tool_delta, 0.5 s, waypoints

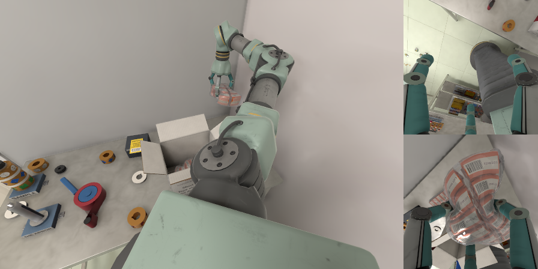R 88 371 704, -1 100 -1, 68 0 -73, 62, tips 0 -39 147, 38 23 148, -30 16 147. L -357 237 -65, -1 100 0, 29 0 96, 142, tips 0 82 147, 71 -41 147, -71 -41 147. Base. Head -73 44. Camera 1481, 0 69 72, 100 0 0

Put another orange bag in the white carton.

R441521497500500535485t500504499i494496499m503499499 L500499500 B500500500
